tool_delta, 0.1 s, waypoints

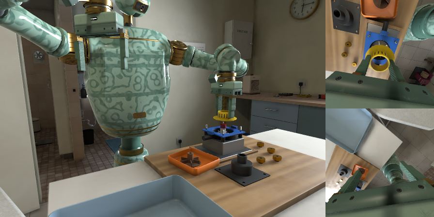R -155 -28 518, 0 100 0, -97 0 23, 110. L 232 148 735, 0 100 0, -48 0 88, 51. Base. Camera 309, 0 17 99, 100 2 0

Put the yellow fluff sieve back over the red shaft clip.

R500500500500500499500 L508498511499500500490 B500500500
